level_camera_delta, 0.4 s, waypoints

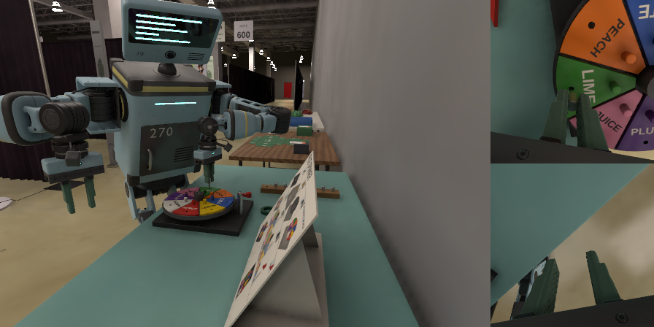R -394 265 584, 0 100 0, -68 0 -73, 32. L -141 333 975, 0 100 0, -54 0 -84, 11. Base. Camera 433, 0 27 96, 100 0 0

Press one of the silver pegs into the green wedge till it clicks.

L501512501500500500489 B500500500
